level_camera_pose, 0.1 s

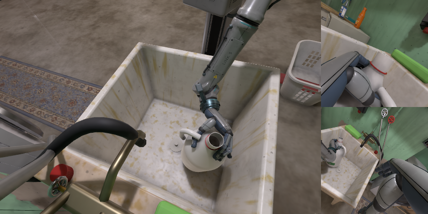R -53 114 641, 0 100 0, -38 0 -92, 93, tips 15 -10 122, 21 103 119, 4 105 123, -13 105 119, -28 101 98. L 99 477 153, -53 28 -80, -81 11 57, 55, tips 12 -2 123, 19 -70 122, 5 -72 122, -12 -81 119, -28 -102 98. Camera 780, -8 83 55, 100 10 0
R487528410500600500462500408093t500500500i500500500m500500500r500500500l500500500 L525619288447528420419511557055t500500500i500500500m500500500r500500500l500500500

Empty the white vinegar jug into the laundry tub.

R487528411 L524616289447529420419510557038t505464497i501529491m500510497r499507499
